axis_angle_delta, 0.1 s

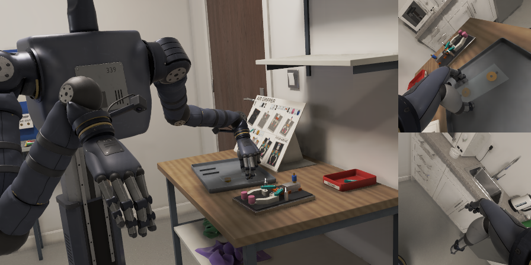R 469 -133 262, 0 0 -100, 100 0 0, 96, tips 15 -12 123, 21 106 124, 4 106 125, -13 107 122, -28 104 102. L -76 624 26, 0 0 -100, -92 40 0, 51, tips 15 -12 124, 24 -78 126, 6 -77 125, -10 -40 66, -21 -39 59. Base. Camera 1059 -403 524, -79 57 -20, 60 80 -9

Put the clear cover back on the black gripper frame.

right position: 0.0 0.0 0.0
left position: 0.0 0.0 0.0; gripper: 3.5; thumb: 0.1 -0.8 -0.1; index: -0.1 0.4 -0.1; middle: 0.0 0.3 0.0; ring: 0.0 0.0 0.0; little: 0.0 0.0 0.0
base: 0.0 0.0 0.0
